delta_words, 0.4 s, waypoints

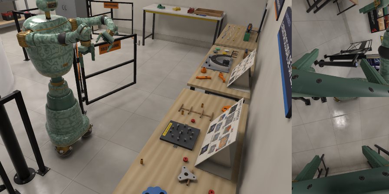R -367 613 1359, 0 100 0, 41 0 91, 110. L -331 635 1734, -31 48 -82, -67 -72 -17, 110. Base. Camera 968, 2 54 84, 100 -4 0

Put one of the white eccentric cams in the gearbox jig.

R right 0 L right 22 down 70 away 65 tipaway 19 cw 14 tipright 20
